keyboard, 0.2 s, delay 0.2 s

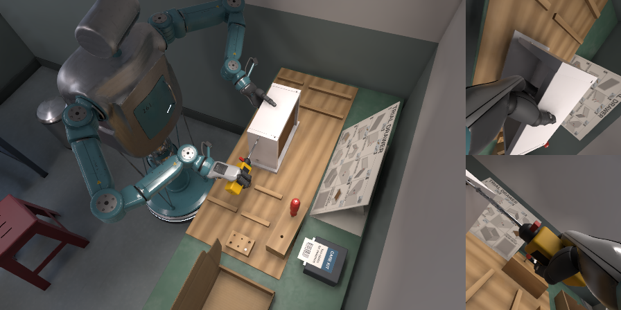R -61 981 472, 50 85 -18, 76 -53 -39, 0, tips 20 42 120, 22 50 114, 5 38 101. L 52 947 777, 66 -14 -74, -14 -99 6, 9, tips 16 -29 127, 21 -54 123, 2 -53 120. Base. Camera 1172, -9 85 52, 99 11 0

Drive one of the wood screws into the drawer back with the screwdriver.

L> a1 s1 x9
